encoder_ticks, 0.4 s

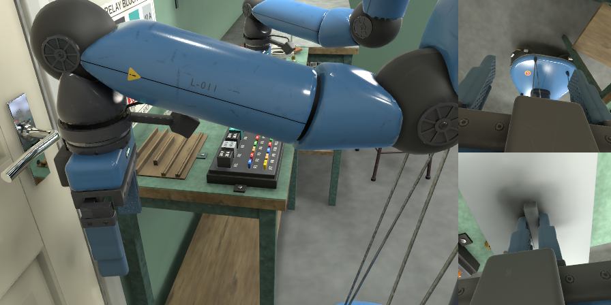R joints 50 3 93 0 -96 -28, 319 -503 878, 0 0 -100, -38 -93 0, 14. L joints -5 21 87 0 -109 5, 558 172 988, 0 0 -100, 0 -100 0, 94. Torso joints 805. Base. Camera 438 538 1303, -2 -86 -51, -100 5 -4
2619,2081,3101,2047,959,1731,14,1988,2292,3039,2048,812,2108,94,805,0,0,2048

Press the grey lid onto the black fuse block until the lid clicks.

2619,2080,3151,2047,910,1731,0,1989,2292,3040,2048,812,2108,94,805,0,0,2048
